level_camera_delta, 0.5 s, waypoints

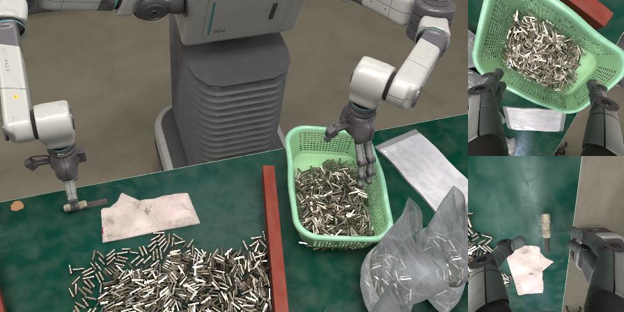R -324 1147 856, 0 100 -1, -30 0 95, 64, tips 0 -40 139, 12 41 142, -12 41 142. L 308 1056 905, -4 100 -5, -47 3 88, 126, tips 0 76 145, 12 -74 147, -12 -73 147. Camera 1215, 4 76 65, 100 -5 0

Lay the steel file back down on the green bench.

R500429500500500500562t500467507i500529506m500533505 L500500500500500500499t500500500i500500500m500500500
